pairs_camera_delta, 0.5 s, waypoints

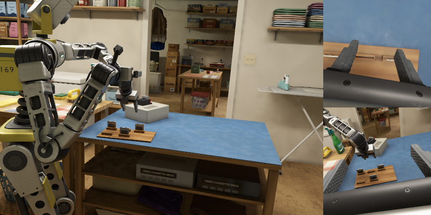R -143 -135 1081, 19 -14 97, 98 8 -18, 110. L -175 10 1554, 10 74 67, 96 10 -26, 63. Base. Camera 1280, 5 -97 -22

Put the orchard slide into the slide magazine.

R: position x=+0 y=+0 z=+0 | L: position x=-19 y=+57 z=-96 rotation rx=-1.0 ry=-6.4 rz=-1.2 | base forward=+0 left=+0 turn_left=+0.0
